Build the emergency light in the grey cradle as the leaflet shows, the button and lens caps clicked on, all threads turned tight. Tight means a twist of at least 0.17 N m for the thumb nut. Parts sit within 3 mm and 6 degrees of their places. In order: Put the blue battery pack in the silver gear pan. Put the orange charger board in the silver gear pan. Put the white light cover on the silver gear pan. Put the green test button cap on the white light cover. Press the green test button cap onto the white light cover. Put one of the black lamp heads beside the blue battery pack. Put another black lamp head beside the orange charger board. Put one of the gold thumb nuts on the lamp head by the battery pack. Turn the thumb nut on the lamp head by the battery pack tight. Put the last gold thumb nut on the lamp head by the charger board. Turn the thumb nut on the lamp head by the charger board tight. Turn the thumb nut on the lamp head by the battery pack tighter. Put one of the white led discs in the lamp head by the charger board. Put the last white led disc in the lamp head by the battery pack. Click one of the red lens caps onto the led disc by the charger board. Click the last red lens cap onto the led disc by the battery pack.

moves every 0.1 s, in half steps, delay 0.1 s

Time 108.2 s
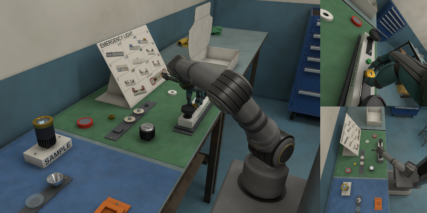C528 R538628496501600500577499564019t513523604i520555605m505555605e545570404

R500502500498344499500t500499500i500503500m500503500e656430486
R500504500498344499500t500497500i500504500m500504500
R499508502500352500500t500495500i500504500m500504500
R499506502500360500500
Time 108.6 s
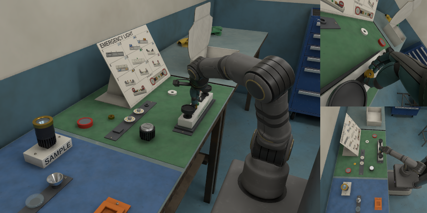C528 R538627496500600500510500600025t513521604i521559605m505558605e568559400

R500506503501368498500m501502500
R500504503501370498500
R502502504503368500500
R499500504502360501500
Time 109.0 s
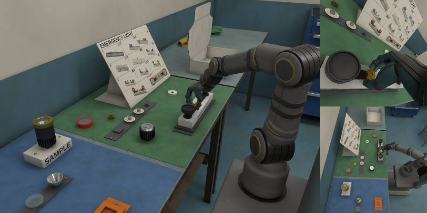C528 R538628495501600499440501580032t513517604i520562605m505561605e585555409

R499498504500350503500
R498498503500342503500t500506500i500495500m500495500
R500498503500338503500t499511500i500489500m500490500
R500500503500358503500t500503500i499499500m500499500
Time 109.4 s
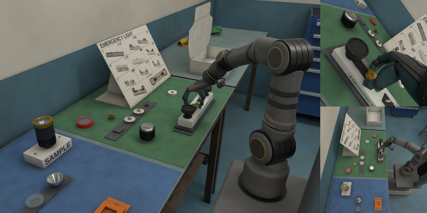C528 R537628496501600499401501514030t513518604i520561605m506561605e584554425

R502500501500406503500t500506498i499498499m500498499
Rt500511496i499498498m500498498
R498500499500484500500t500513496i499495498m499496498
Rt500513497i500495499m499496499
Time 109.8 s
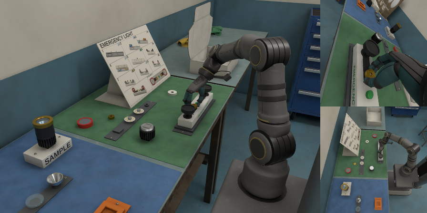C528 R538628496500600500411500454021t514523604i520556605m506556604e578558439

Rt500511497
R498498499m500496499
R498498499500506500500t500511497
R497498500500546500500i499496499
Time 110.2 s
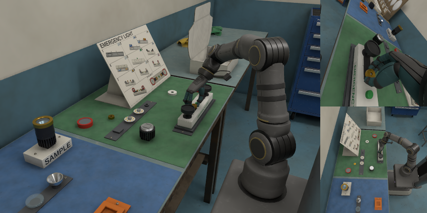C528 R538628496500600500412500452018t514524604i520555605m505555604e578558439

R496500499501594498500
R497500500501636498500
R498500499501656498500t501512497
R500500500500660500500e541492374
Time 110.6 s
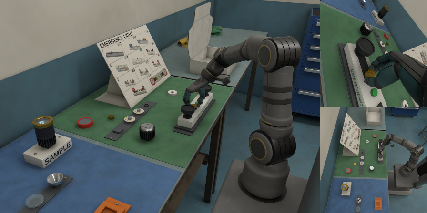C528 R537628496501600500400501497019t513524604i520555605m505555604e581555431

R500498500502656501500
R499498502503648502500e490508396
R499498502504640501500
R499498502504634501500
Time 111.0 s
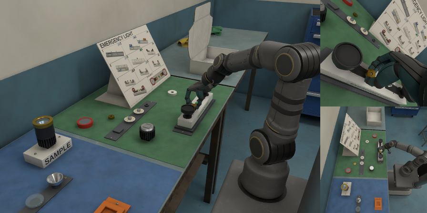C528 R538628495501600498431502573018t513525604i520555605m505556604e586555413

R499498502503636500500e401524435
R500498503503642500500
R500498503503652500500e354546469
R500500503503658500500i499493498m500493498
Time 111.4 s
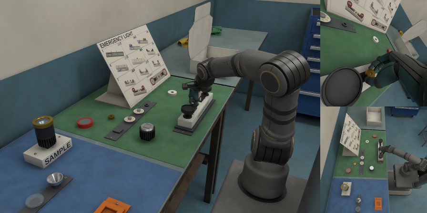C528 R538628495500600499509501600019t513525604i520556605m505556605e568559400

R500500503503664500500e337572522
R500502500501654498500t501509498i499494499m500495499
R500502500500576500500t500504499i500498499m500498499
R500502500500478500500t500500499i500501500m500501500
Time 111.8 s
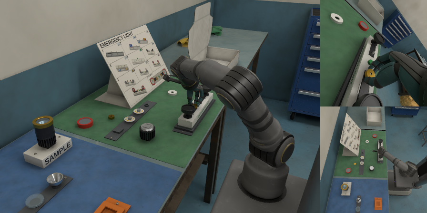C528 R537628496500600500575499567019t513524604i520555605m505556605e549568402

R502498501499394502500t500499500i500502500m500502500
R502500501499354502500t500499500i500503500m500502500
R500504500498344499500t500498500i500503500m500503500
R500508500498344499500t500496500i500504500m500504500
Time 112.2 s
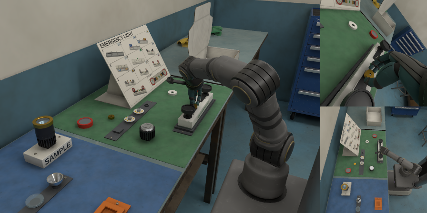C528 R537627496499600500535500594023t513522604i520558605m505558605e558563400

R500508500500354500500i500502500m500503500
R500506503500362500500t500496500i500502500
R500504503501370498500m500501500
R500502503501370498500t500498500
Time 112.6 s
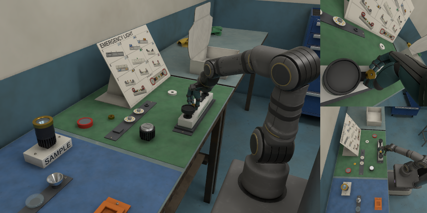C528 R537628495499600499458501591030t513519604i520561605m505561605e581556405

R500502503503366500500
R499500504502356501500t500499500
R499498504502348504500t500501500m500499500
R499498504500340503500t500506500i500494500m500493500
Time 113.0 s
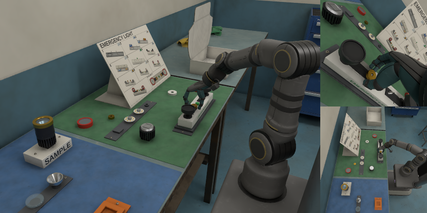C528 R537628495501600499408502539032t513517604i520561605m505562605e587554417

R499498502500338503500t500511500i500489500m500489500
R499500502500372503500t500506500i500494500m500494500e464524601
R500500500500420503500t500503499i499502500m500501499
R500500500t499507497i499502499m500501498
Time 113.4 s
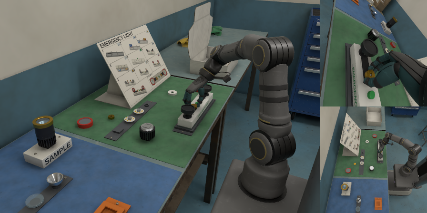C528 R537628496500600500408500460020t514521605i520554605m505554606e579557436

R500500500500488500500t500512496i499499499m500498498
hold
Rt499511497i500496499m500495499
R496498499500514500500
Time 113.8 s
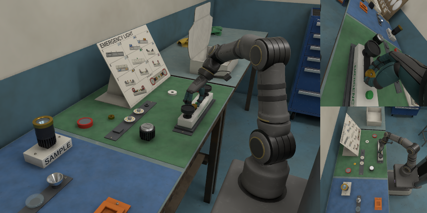C528 R538628496500600500412500452019t515524604i519555604m505555604e579558440

R497498500501560498500
R497498500501608498500t499512498
R497498500501644498500t500512497
R499498502500658500500
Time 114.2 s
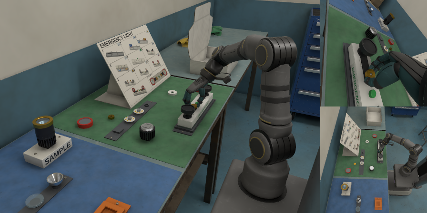C528 R537628496501600500402501483019t513523604i520554604m505554604e580556435

R499500502500660500500
R499498502502656501500e509502385
R499498502503646502500m500495498
R499498502504638501500t502511497e445514408
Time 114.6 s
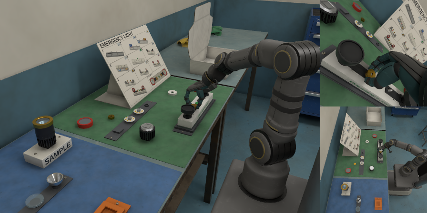C528 R537628496501600498422502563018t513524604i520554604m505555605e586554416

R499498502504634501500t502512497i499496500m500493498
R499498502503638500500
R500498503503644500500e358546447
R500500503502654497500
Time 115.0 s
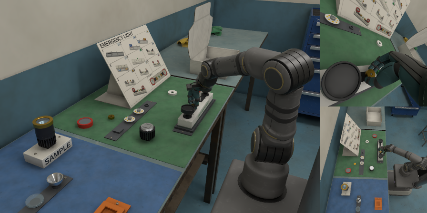C528 R537628496499600499485501599018t513525604i520555605m506556605e576557403

R502500501502660497500
R502502501501664498500e336586531
R502502501501636498500t502508498i499496499m500495498
R502502501500546500500t500502500i500499500m500499500
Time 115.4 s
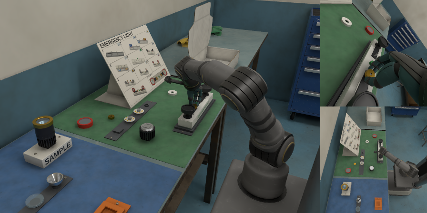C528 R537628496500600500565500576018t513525604i520555605m506556605e551567400

R502500501498450499500t500499500i500501500m500501500
R502498501499378502500t500499500i500502500m500502500
R500500500500348500500t500498500i500503500m500502500
R500502500500344500500t500498500i500503500m500503500
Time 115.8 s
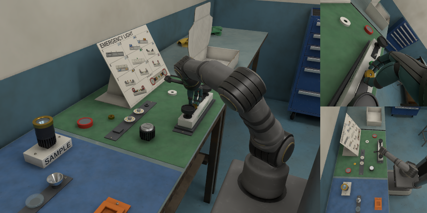C528 R537627496499600500549500587022t514522605i520557605m506557606e551567400

R500508500500348500500t499495500i500505500m500505500
R500508503500356497500
R500508503501364498500
R500506503501370498500
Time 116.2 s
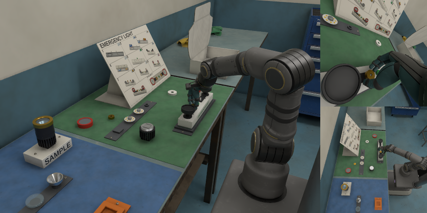C528 R537627496499600499469501595031t513518605i520561605m506562606e577557403

R500504503501368498500
R500502503500364500500t500499500
R499498504502354501500
R499498504502346504500t500504500i500497500m500497500
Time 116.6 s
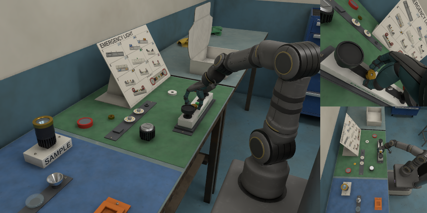C528 R537628495501600498414502551033t513517605i520562605m506562606e586554415

R499498504502340504500t500510500i500491500m500491500
R499498502500346503500t500505500i500495500m500495500e461526624
R500500500500386503500t500505499i500499499m500498499
R500500500499434502500t500508497i500499499m500499498
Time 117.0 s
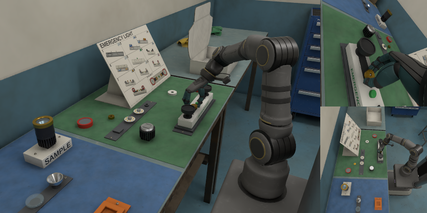C528 R537628496501600500405501470023t514521605i520556605m506556606e581556433

Rt500513496i499497499m500497498
hold
Rt499512497i500495499m499495499
hold
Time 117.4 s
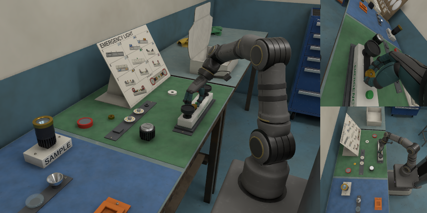C528 R538628496500600499412499452019t515524604i519555605m505555604e579558440

R497498500501526498500
R497498500501574498500t499512497i499496499
R497498500501622498500
R498498499501650498500
R498500499501660498500
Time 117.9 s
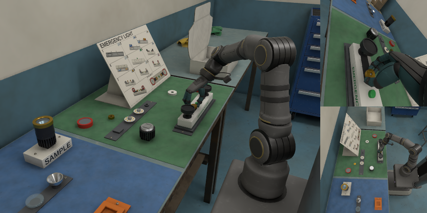C528 R537628496500600500402500478018t513523604i520554605m505554604e581556434

R500500500503660500500
R499498502503654500500e501504389
R499498502504644501500t503512497
R500498503504636501500
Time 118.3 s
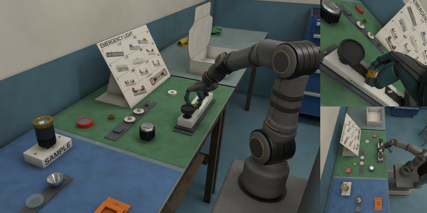C528 R537628496501600498420502559018t512524604i520554605m505555604e586554415

R499498502504634501500e410522427
R500496503504638501500t504509497
R500498503503648500500t503508498i499496499m501496499e353548453
R500498503503656500500t503506498i499497499
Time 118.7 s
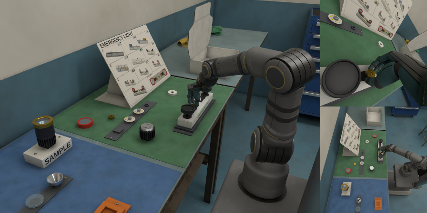C528 R537628496500600499481501598018t512525604i520555605m505556605e575557402

R500502503501662498500
R502502501501666498500t504508498
R502506501t501504499i500498500m499498499
R500506500500520500500t499500500i501500500m499500500
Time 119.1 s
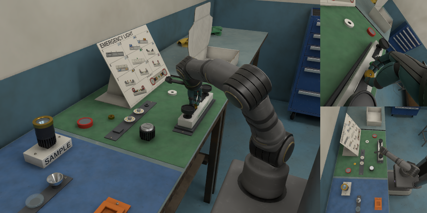C528 R537627496500600500561500579019t513524604i519555605m506556605e550567401

R502504501500428500500t500499500i500501500m500501500e565464472
R503502500499370502500t501499500i500502500m500502500
R500502500500348500500t501498500i500503500m500503500
R500504500498344499500t500497500i500504500m500503500
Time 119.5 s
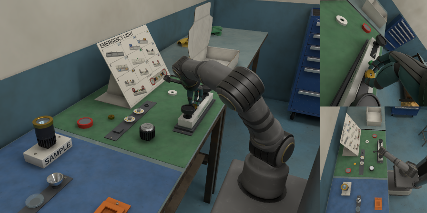C528 R537627496500600500554500584022t512522604i520556605m505557605e553566400

R500506500498348499500t500495500i500504500m500504500
R502508501498358499500
R500508503500366500500i500502500
R500506503501370498500
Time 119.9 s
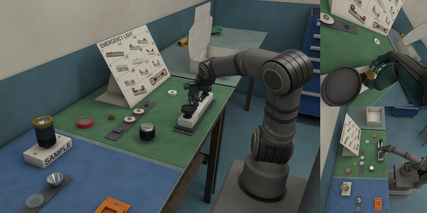C528 R537627495500600499474501597030t512518604i520561605m505562605e578556404

R500504503503370500500
R499500504502364501500
R499498504502356501500t501500500
R499498504500348503500t501506500i500495500m500494500
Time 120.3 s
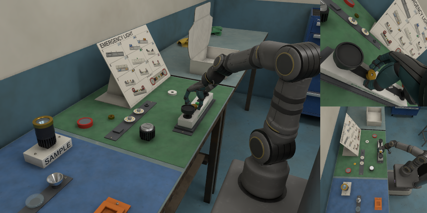C528 R537628495501600499418502557032t512517604i520562605m505562605e587554415

R499498502502344504500t500511500i500489500m500488500
R499498502500372503500
R499500502500418503500t500502499i500502500m500501499
R499500502t499506498i499503499m500502498
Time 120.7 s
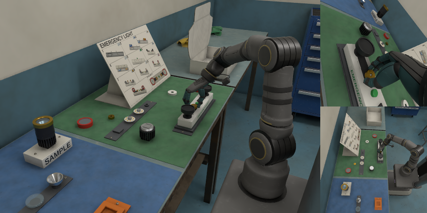C528 R537628496500600500404500473019t515521605i520553605m505553606e580556436

R499500502500486500500t498511496i499500499m500500498
Rt499511497
Rt500512497i500495499m500495499
Rt500512497
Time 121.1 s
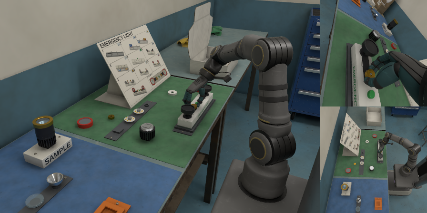C528 R538628496500600500407500463020t514523604i520555604m505555604e579557437

R497498500501512498500
R497500500501552498500
R497498500501598498500
R498498499501632498500
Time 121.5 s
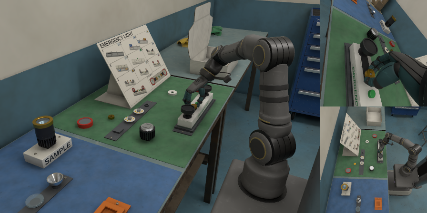C528 R537628496500600500403500474019t514523604i520554604m506554604e579557436

R498498499500648500500t502513497e538488380
R498500499502652501500
R500498500502650501500e501504389
R499498502503644500500t507512497m499495498
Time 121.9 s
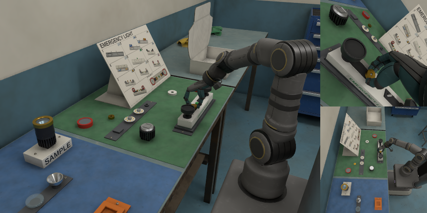C528 R537628496501600498413502549018t509524604i520554604m506555605e586554419

R500498503504638501500t508511497e441516413
R499498502506606499500t504505499i499498500m500497499
R499500504506562499500t498499500i500499500m501500500
R499500504503500500500t498499500i500501500m501501500
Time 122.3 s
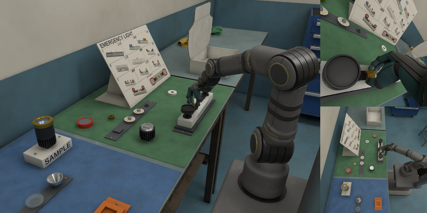C528 R537628496500600499464501593019t510524604i521555605m505556605e580556405

R499500502500442500500t500498500m500502500
R500500500499398502500t501498500i500502500m500502500
R500502500500376500500t501497500i500503500m500503500
R499502502500366500500t500498500m500502500
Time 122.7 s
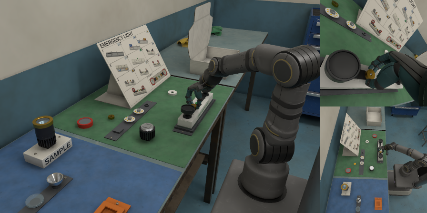C528 R537628496500600499440501580023t509521604i521556605m506558605e583555408

R498502503502360501500i500501500
R499500504502376501500t502498500i500501500
R499500504502416504500t503498500i500501500m500501500
Ri499502500
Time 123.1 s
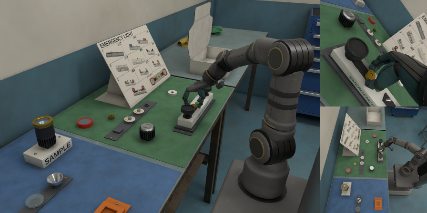C528 R537628496501600499402501521027t510519604i521558605m506560605e585554422

hold
Rt501500500
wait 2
R502500501
R503500502t501501500m499498500
Rt501507500i500494500m499493500
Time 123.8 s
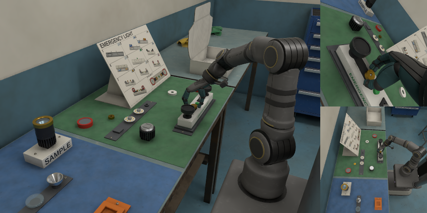C528 R537628496499600500400500509030t512518604i520560605m506561605e584555426

Rt501506501i500494501m500494501
Rt501506499i500498500m500498499
Rt501515495i499495498m500495497
Rt502524491i499490497m499490495
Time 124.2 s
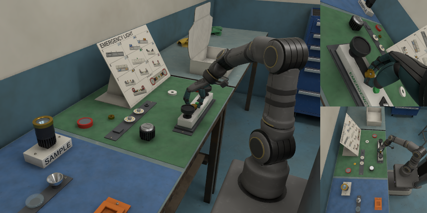C528 R538628496500600500400500510021t513523604i520556605m505556605e584555426

Rt502524490i499489496m499489495
R497500500501508498500t502524490i499488496m500488495
R497500500501516498500t503525490i498487496m500489496
R497500500500524500500
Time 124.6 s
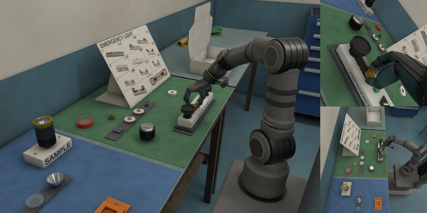C528 R538628496500600500401500511017t512525603i520555604m505554604e584555426

R498500499500528500500
R497500500500530500500t505523492i498489497m500490497
R499500502500530500500t506523491m500490496
R499500502500530500500t507525490i498488496m500489495
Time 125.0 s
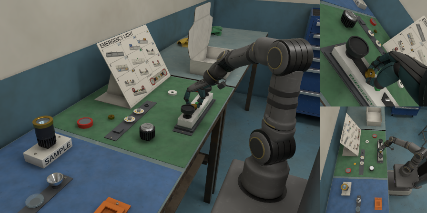C528 R538628496500600500403500526017t510525604i520555605m505554605e585554423

R499500502500530500500
R499500502500530500500
R499500502500530500500
R499500502500530500500
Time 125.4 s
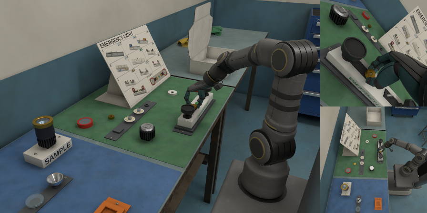C528 R538628496500600500409500541016t510525604i520554605m506554605e586554419

R500500503500530500500
R500500503500530500500t510525489m499488495
R500500503500530500500
R500500503500530500500
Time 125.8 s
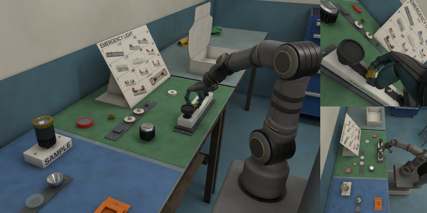C528 R538628496500600500416500555016t509525603i520553604m506555605e587554416

R500500503500532500500e492502478
R499500504500532500500
R499500504500530500500t511525490
R500500503500522500500
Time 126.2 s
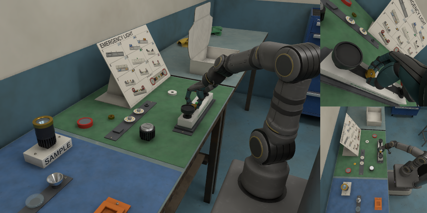C528 R538628496500600500427500568016t509525603i521553604m505555605e586555412

R500500503t512525489
hold
hold
Rt513526489
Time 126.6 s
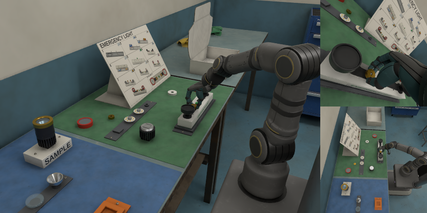C528 R538628496500600500431500573016t509525603i521554604m506555605e585555411

hold
R500500503498502499500t508515495i498494498m499493497
R500498503t500501500i500499500m500499500
Rt499499500i500501500m500501500
